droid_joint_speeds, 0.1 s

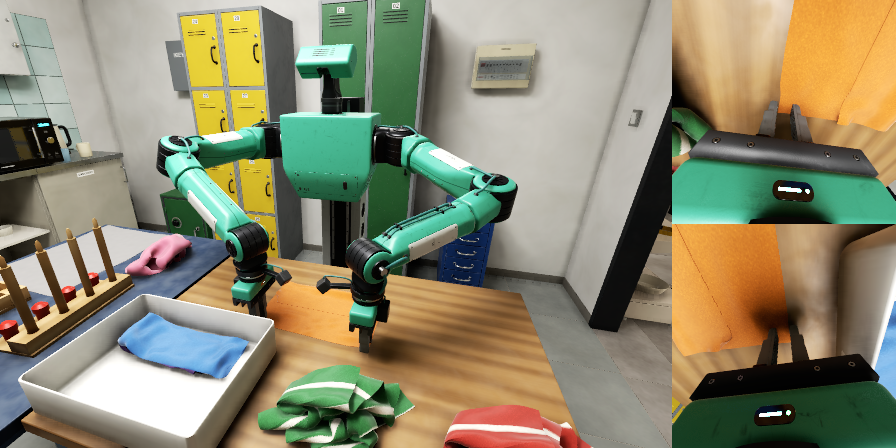R joints 92 12 -113 77 -80 69 -26, 633 -15 13, -5 0 -100, 100 -4 -5, 18. L joints 78 41 -90 85 83 -82 -47, 645 252 13, -4 0 -100, -100 4 4, 20. Torso joints 594. Base. Camera 1189 341 516, -89 -26 -38, -28 96 0

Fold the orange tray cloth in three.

[0.01, 0.02, -0.01, 0.07, -0.02, -0.01, 0.06, 0.86, -0.01, 0.04, 0.00, 0.09, -0.03, 0.02, 0.05, 0.87, 0.000, 0.000, 0.000, 0.00]
